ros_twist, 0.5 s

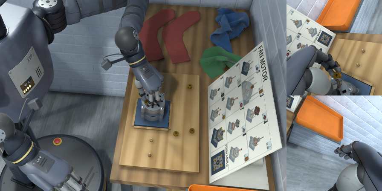R 404 -271 277, 0 0 -100, 100 0 0, 96, tips 15 -12 123, 21 106 124, 4 106 125, -13 107 122, -28 104 102. L 464 130 162, 0 0 -100, -92 39 0, 10, tips 15 -35 124, 24 -60 126, 6 -59 125, -10 -42 56, -22 -42 51. Camera 721 -523 1049, -24 58 -78, 92 38 0

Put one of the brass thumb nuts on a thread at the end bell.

right_twist: {linear: {x: 0.000, y: 0.000, z: 0.000}, angular: {x: 0.00, y: 0.00, z: 0.00}}
right_gripper: {position: 0.096}
right_thumb: {thumb_x: 0.000, thumb_y: 0.000, thumb_z: 0.000}
right_index: {index_x: 0.000, index_y: 0.000, index_z: 0.000}
right_middle: {middle_x: 0.000, middle_y: 0.000, middle_z: 0.000}
right_ring: {ring_x: 0.000, ring_y: 0.000, ring_z: 0.000}
right_little: {little_x: 0.000, little_y: 0.000, little_z: 0.000}
left_twist: {linear: {x: 0.041, y: 0.160, z: 0.032}, angular: {x: 0.00, y: 0.00, z: 0.00}}
left_gripper: {position: 0.000}
left_thumb: {thumb_x: 0.000, thumb_y: 0.000, thumb_z: 0.000}
left_index: {index_x: 0.000, index_y: 0.000, index_z: 0.000}
left_middle: {middle_x: 0.000, middle_y: 0.000, middle_z: 0.000}
left_ring: {ring_x: 0.000, ring_y: 0.000, ring_z: 0.000}
left_little: {little_x: 0.000, little_y: 0.000, little_z: 0.000}
